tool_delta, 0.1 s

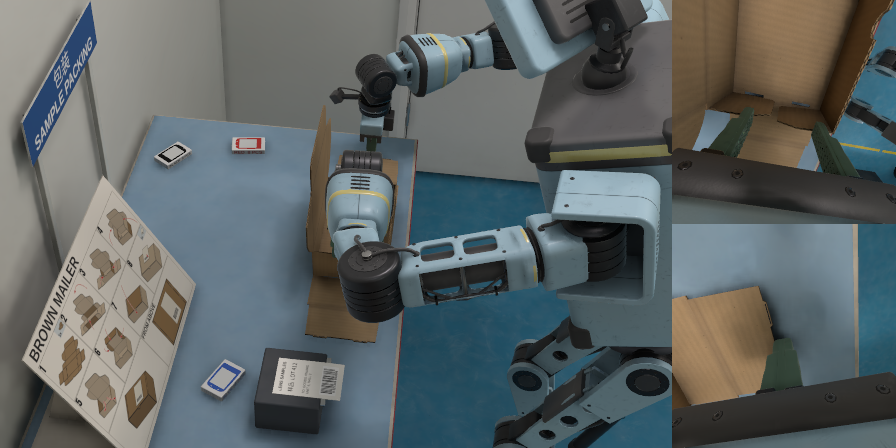R 121 1416 1724, 1 100 1, 12 -1 99, 0. L 80 1355 1348, 0 100 1, 99 0 -14, 70. Base. Camera 1435, 2 69 72, 100 -3 0

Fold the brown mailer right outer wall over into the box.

R502504500501500499500 L497497515498499500502 B500500500
